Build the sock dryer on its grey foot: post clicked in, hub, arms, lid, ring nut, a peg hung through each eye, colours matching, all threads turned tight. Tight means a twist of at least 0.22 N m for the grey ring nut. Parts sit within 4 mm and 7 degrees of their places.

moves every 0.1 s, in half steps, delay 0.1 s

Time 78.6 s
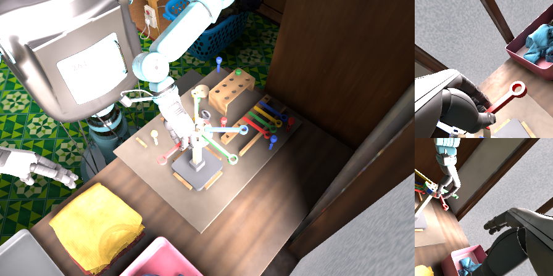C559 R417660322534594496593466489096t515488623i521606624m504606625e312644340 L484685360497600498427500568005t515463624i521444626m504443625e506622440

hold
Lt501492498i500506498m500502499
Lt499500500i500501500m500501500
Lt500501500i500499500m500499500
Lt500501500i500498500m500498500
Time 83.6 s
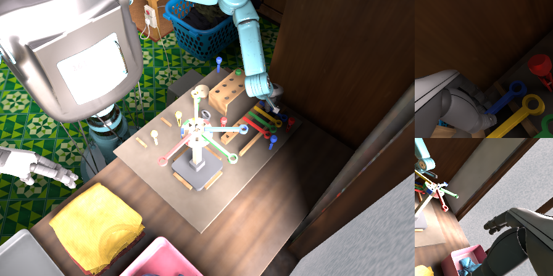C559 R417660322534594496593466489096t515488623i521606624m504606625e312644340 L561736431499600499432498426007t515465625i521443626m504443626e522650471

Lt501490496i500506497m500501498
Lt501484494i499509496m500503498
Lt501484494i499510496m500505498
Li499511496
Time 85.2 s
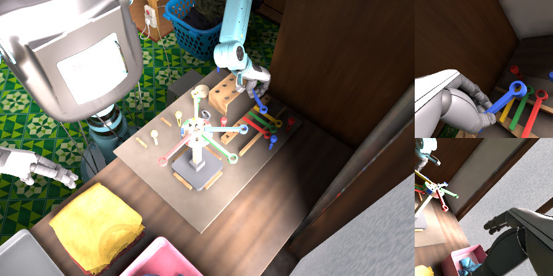C559 R417660322534594496593466489096t515488623i521606624m504606625e312644340 L540705422499600499405499468005t515463624i521443625m504443625e522634482

L414418454498580501500
L413422452500584500500
L412424448500586500500e491466516
L412430441498586501500e491466504
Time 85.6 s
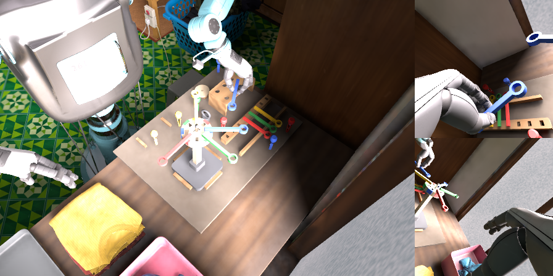C559 R417660322534594496593466489096t515488623i521606624m504606625e312644340 L522688412499600499404500528005t515463624i521443625m504443625e520626488

L412434433497586502500e491468494
L412442426499584503500
L412450422499580503500
L413462413499574503500
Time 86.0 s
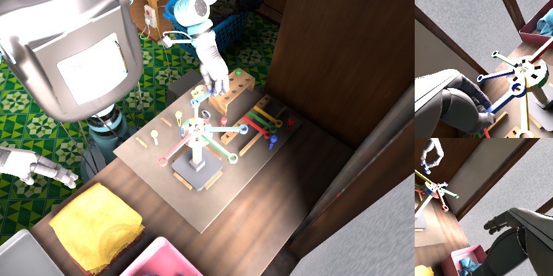C559 R417659322534594496593466489096t515488623i521606624m504606625e312644340 L503675398498600499438499578005t515463624i521443625m504443625e519619486

L415472408498568504500e491484425
L417486408498558504500e487490415
L426500415499548503500e486502413
L444520434499536503500e489514430
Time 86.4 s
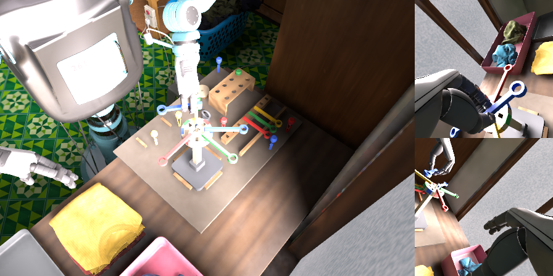C559 R417660322534594496593466489096t515488623i521606624m504606625e312644340 L486670379497600500480499598005t515463624i521443625m504443625e517615471

L464532457498522501500e494520451
L481534479498510501500e499520474
L493528493498504501500e502512492
L499518498
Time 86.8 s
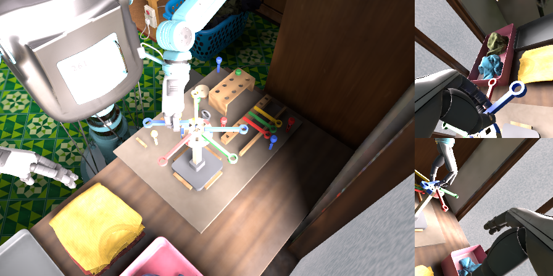C559 R417660322534594496593466489096t515488623i521606624m504606625e312644340 L479676371497600501495499600005t515463624i521443625m504443625e515619459

hold
hold
hold
L499510503497498499500
L497518502495498496500
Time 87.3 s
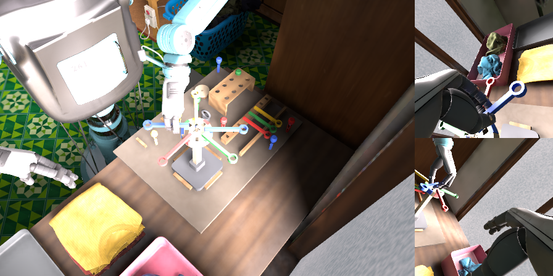C559 R417660322534594496593466489096t515488623i521606624m504606625e312644340 L479677371496600500495500600005t515463624i521443625m504443625e515619459

L497516502
L498512501
L500514500
L500518500t502486496
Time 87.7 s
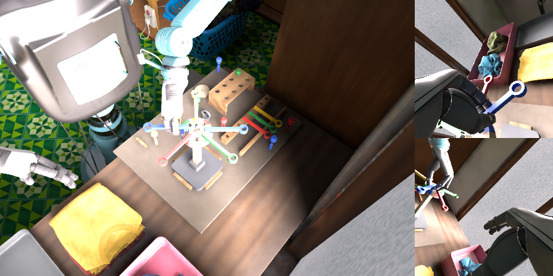C559 R417660322534594496593466489096t515488623i521606624m504606625e312644340 L478680372498600498495502600005t515463624i521443625m504443625e516621459

L500520500
L500520500
L500512500
hold
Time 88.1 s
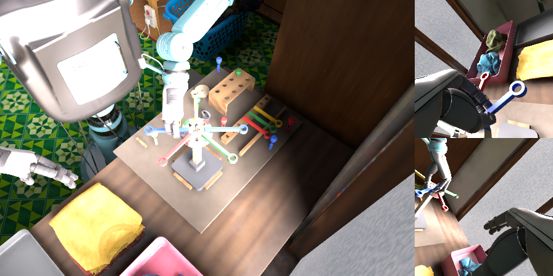C559 R417660322534594496593466489096t515488623i521606624m504606625e312644340 L478684372498600498494502600005t515463624i521444625m504443625e516623458

hold
Lt501493498i500506498m500502499
Lt501500500i500501500m500501500
Lt500501500i500499500m500499500
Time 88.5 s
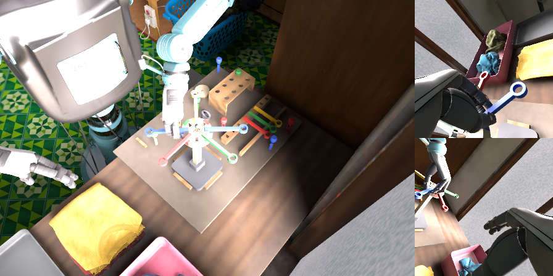C559 R417660322534594496593466489096t515488623i521606624m504606625e312644340 L478685372498600498495502600006t515464625i521443626m504443625e516623458

Lt500501500i500498500m500498500
Lt500501500i500498500m500497500
Lt500502500i500497500m500497500
Lt500505499i500495499m500495500
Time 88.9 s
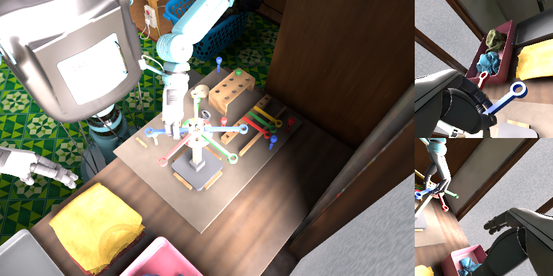C559 R417660322534594496593466489096t515488623i521606624m504606625e312644340 L478685372498600498495502600010t516466625i521441626m504440625e516623458

Lm500497500
Lt500503500i500497500
hold
L500494500
L500480500
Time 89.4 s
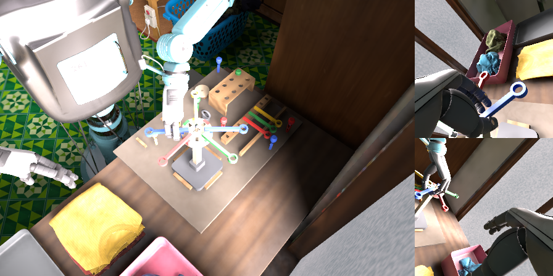C559 R417660322534594496593466489096t515488623i521606624m504606625e312644340 L478685372498600498494502600019t515470624i521436625m504437625e516623458

L509464506500492500500
L521450517500482500500e498468526
L543454536500470500500t500499500i500501500e501466545
L570476554502456499500
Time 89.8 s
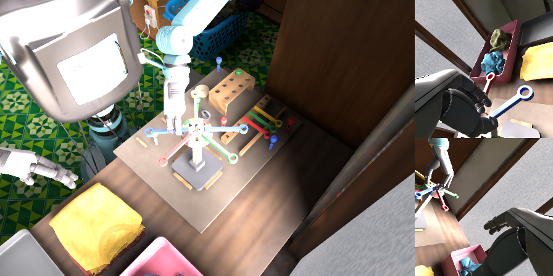C559 R417660322534594496593466489096t515488623i521606624m504606625e312644340 L480678373498600498488502599019t515470624i521436625m504437625e516619461

L591506564503440501500i500501500
L600530563503428501500
L599550559502420499500
L597564555502414499500e509522513
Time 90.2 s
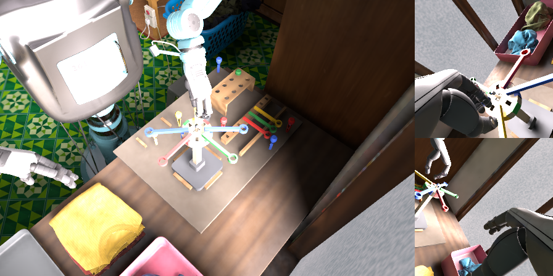C559 R417660322534594496593466489096t515488623i521606624m504606625e312644340 L498678386499600498450501586018t515470624i521437625m504437625e518619473

L597570551503410501500e507524496
L593572549503408501500e506528484
L589574547503408501500e506532477
L588574549503408501500e504536473
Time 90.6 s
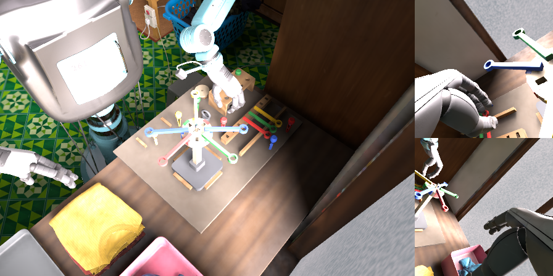C559 R417660322534594496593466489096t515488623i521606624m504606625e312644340 L518691397499600499408499539018t515470624i521437625m504437625e520624474

L587574555503410501500e504538478
L586576560502412499500
L584576562502418499500
L584574564500424500500
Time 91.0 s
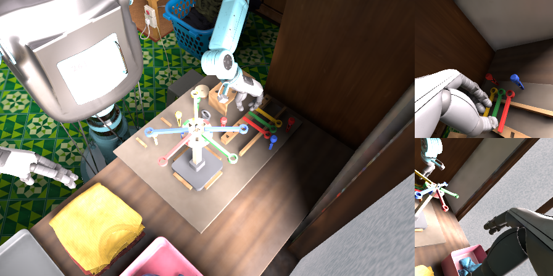C559 R417660322534594496593466489096t515488623i521606624m504606625e312644340 L536707409498600499404498473018t515470624i521437625m504437625e521633470

L575570563501438502500
L561564555500452500500e501536497
L541552540500468500500
L523538523502482499500
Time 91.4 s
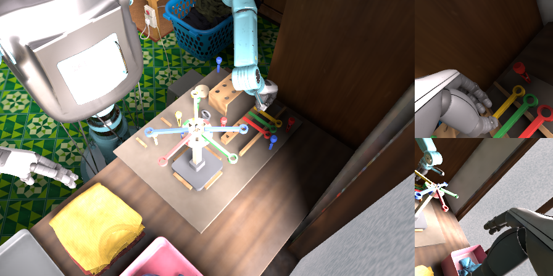C559 R417659322534594496593466489096t515488623i521606624m504606625e312644340 L552722422498600499426497432018t515470624i521437625m504437625e522642470

L509524511500492500500
L504510502
hold
hold
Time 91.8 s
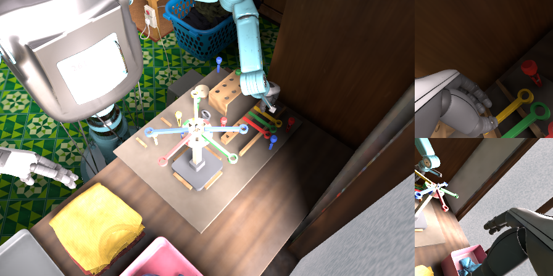C559 R417660322534594496593466489096t515488623i521606624m504606625e312644340 L555728425498600498433497426018t515470624i521437625m504437625e522646469

hold
L500510500501500497500
L500522500
L500532500501500497500
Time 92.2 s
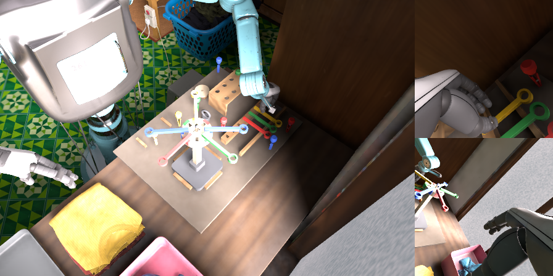C559 R417660322534594496593466489096t515488623i521606624m504606625e312644340 L555729425499600499433498426018t515470624i521437625m504437625e522646469

L499534498
L499530498
L500520500t500497500i500503500m500502501
L500510500t500495500i500505500m500504501
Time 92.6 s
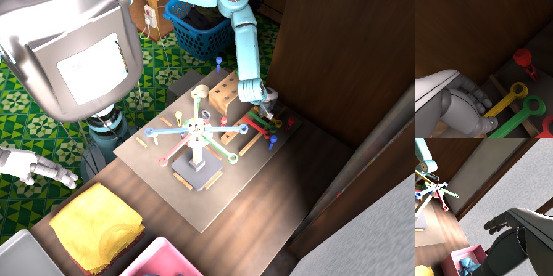C559 R417660322534594496593466489096t515488623i521606624m504606625e312644340 L555736425500600499433499426018t515469624i521437625m504437625e521650467

Lt500495500i500505500m500505500
Lt500495500i500506500m500506500
Lt500495500i500506500m500506500
Lt500499500i500502500m500501500
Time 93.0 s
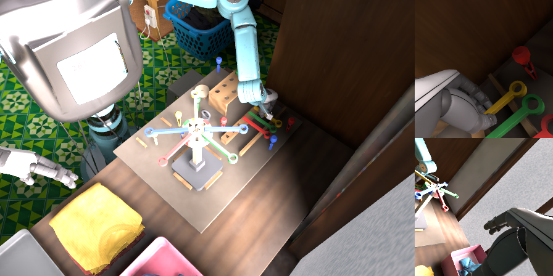C559 R417660322534594496593466489096t515488623i521606624m504606625e312644340 L555736425500600499433499426008t515465625i521443626m504442626e521651467

Lt500493497i500504498m500501498
Lt501486495i499508496m500503497
Lt501483493i499510495m501505497
Lt502484494i499510496
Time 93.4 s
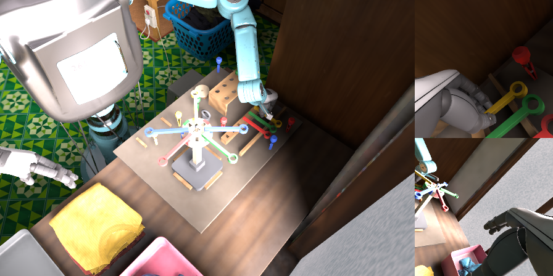C559 R417660322534594496593466489096t515488623i521606624m504606625e312644340 L555736425500600499433499426006t515464624i521444625m504443625e521651467

L500498500
L500488500i499511496m500506498
L500472500
L496450498500502500500e505468511
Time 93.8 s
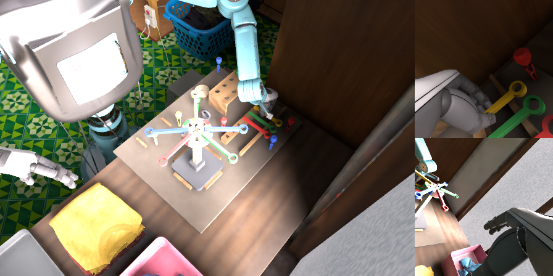C559 R417660322534594496593466489096t515488623i521606624m504606625e312644340 L555735425500600499433499426005t515463624i521443625m504443625e521650467

L488432493500504500500e505456511
L473412482500510500500
L461400473503514501500
L450394464503518501500
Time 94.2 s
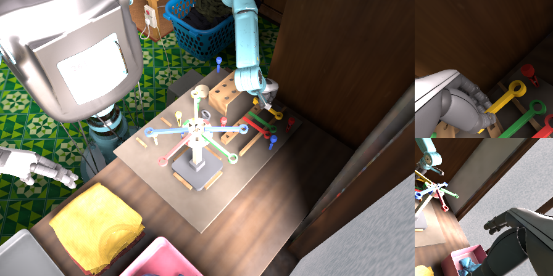C559 R417660322534594496593466489096t515488623i521606624m504606625e312644340 L551719422500600499429499430005t516463624i521443625m504443625e522642470

L443394454503522501500e492442488
L441398443502526499500
L439406437500528500500
L435414431501530502500
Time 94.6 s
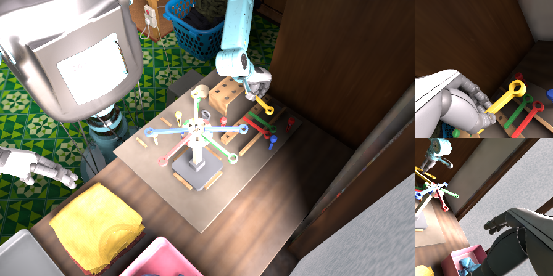C559 R417660322534594496593466489096t515488623i521606624m504606625e312644340 L539697412501600500418501443005t516463624i521443625m504443625e520630468

L433420425502530499500
L432428416502530499500e464446435
L431436411500530500500e454440432
L429446408500528500500e452458428
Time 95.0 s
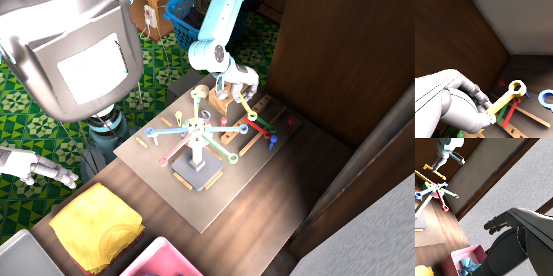C559 R417659322534594496593466489096t515488623i521606624m504606625e312644340 L525680395501600501407501462005t516463624i521443625m504443625e515621458

L427456405500528500500e450476425
L426466400500528500500e445486421
L425474399500526500500e438494418
L425488401499522498500
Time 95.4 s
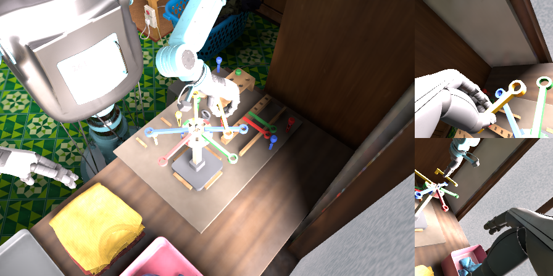C559 R417660322534594496593466489096t515488623i521606624m504606625e312644340 L510671375501600501402502482005t516463624i521443625m504443625e504614442

L429504408499518498500
L446524430500514500500
L466538456500510500500
L484538479
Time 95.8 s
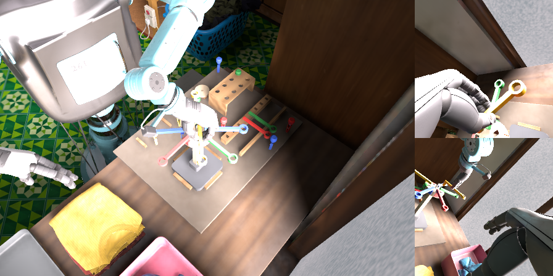C559 R417660322534594496593466489096t515488623i521606624m504606625e312644340 L497674357502600502400502494005t516463624i521443625m504443625e491617426

L494530494
L500516500
hold
hold
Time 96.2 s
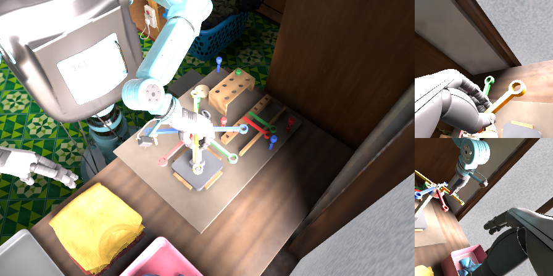C559 R417660322534594496593466489096t515488623i521606624m504606625e312644340 L495679356502600501400502495005t516463624i521443625m504443625e490621423

hold
L504502502497502502500t501486495
L505504504496502505500
L504508502
L500512500
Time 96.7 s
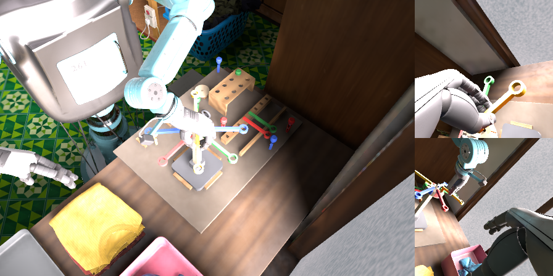C559 R417660322534594496593466489096t515488623i521606624m504606625e312644340 L496679356501600499400501496005t515463624i521443625m504443625e492621425

L500516500
L500518500e501504502
L501520502e500502500
L500518500
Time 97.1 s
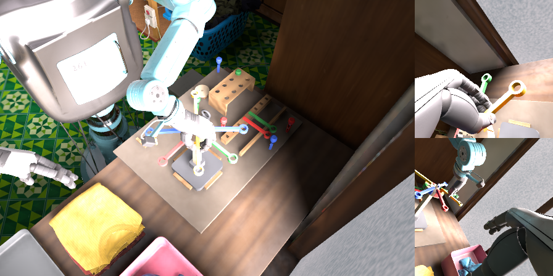C559 R417660322534594496593466489096t515488623i521606624m504606625e312644340 L496682356500600499400500496005t515463624i521444625m504443625e492623425

L500510500
hold
L500502500
hold
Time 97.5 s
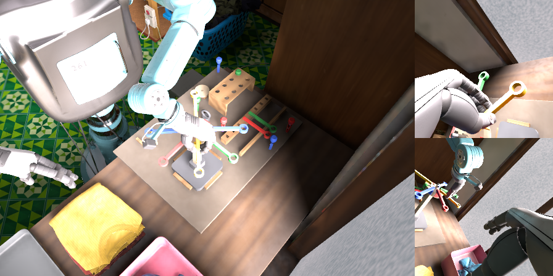C559 R417660322534594496593466489096t515488623i521606624m504606625e312644340 L496685356500600499400500496005t515463624i521444625m504443625e492623424

hold
L500500500
Lt500493498i500505498m500503499
Lt501500500i500501500m500501500
Lt500501500i500499500m500499500
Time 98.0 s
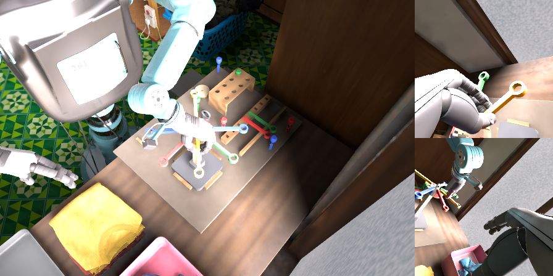C559 R417660322534594496593466489096t515488623i521606624m504606625e312644340 L496685356500600499400500496005t515464624i521443625m504443625e492623424

Lt500501500i500498500m500498500
Lt500501500i500498500m500497500
Lt500502500i500497500m500497500
Lt500505500i500495500m500495500
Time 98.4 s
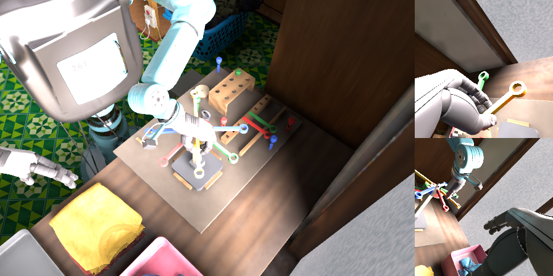C559 R417660322534594496593466489096t515488623i521606624m504606625e312644340 L496685356500600499400500496010t516466624i521441626m504441625e492623424

Lt500504500
hold
hold
L500492500
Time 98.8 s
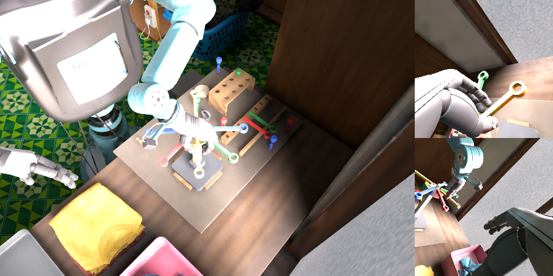C559 R417660322534594496593466489096t515488623i521606624m504606625e312644340 L496685356500600499400500496019t515470624i521436626m504436625e492623424

L500480500
L509468511
L523460528
L544466552500496500500t500499500i500501500m500501500
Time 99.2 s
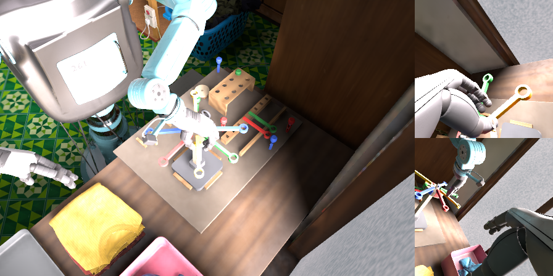C559 R417660322534594496593466489096t515488623i521606624m504606625e312644340 L497680358500600499400500496019t516470624i521436626m504436625e493621425

L567482578500490500500e557474570
L580502591500482500500
L585520595501472502500
L585538592501466502500
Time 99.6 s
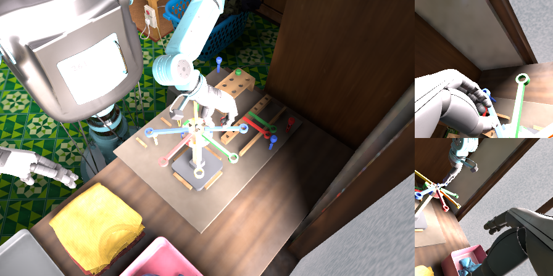C559 R417660322534594496593466489096t515488623i521606624m504606625e312644340 L511678374500600499401500487017t516469624i521437626m504437625e504617439

L582550587501460502500e543526558
L579562582501458502500e534528547
L575572580501456502500
L572580575500456500500
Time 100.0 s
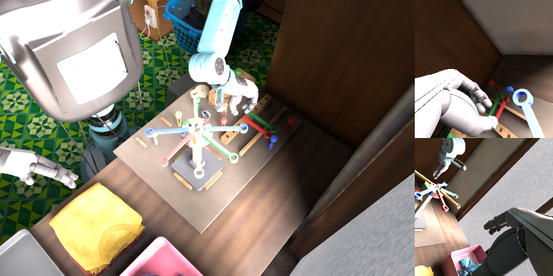C559 R417660322534594496593466489096t515488623i521606624m504606625e312644340 L528689393499600499409499459017t516469624i521437626m504437625e513622452

L567586571500458500500
L561592570500462500500
L556598566500466500500e514550522
L549596559500474500500e510546515
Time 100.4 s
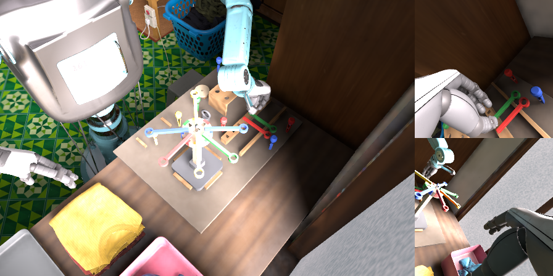C559 R417660322534594496593466489096t515488623i521606624m504606625e312644340 L542708408499600498425498433017t516469624i521437626m504437625e518633459

L539588551500484500500
L527570537500492500500
L516548523
L507528510
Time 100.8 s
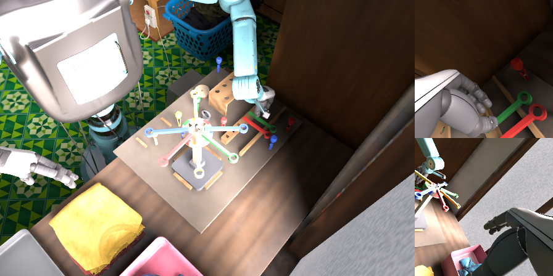C559 R417660322534594496593466489096t515488623i521606624m504606625e312644340 L549725418498600499433498426017t516469624i521437626m504437625e520642462

hold
L500502500
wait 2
L498510501
L497522502502500499500
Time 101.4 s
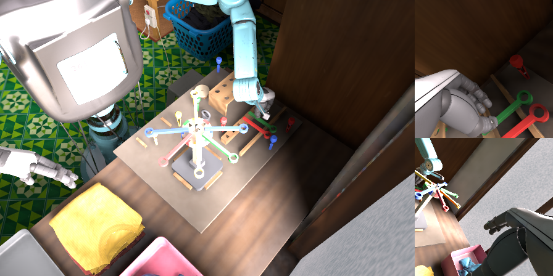C559 R417660322534594496593466489096t515488623i521606624m504606625e312644340 L550727419499600498433498426017t516469624i521437626m504437625e520644463

L498532501
L500536500
L500532500
L498522501t500497500i500504500m500503500
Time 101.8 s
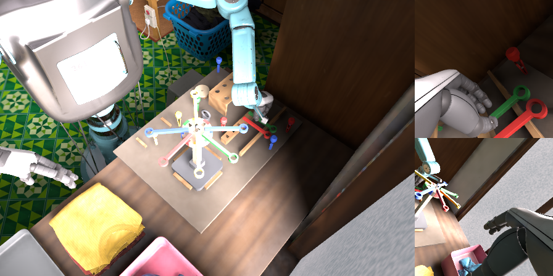C559 R417660322534594496593466489096t515488623i521606624m504606625e312644340 L550733419499600499433499426017t516469624i521437626m504437625e520648461

Lt500495500i500506500m500505500
L500502500i500506500m500505500
Lt499496500i500506500m500505500
Lt499500500i500503500m500506500
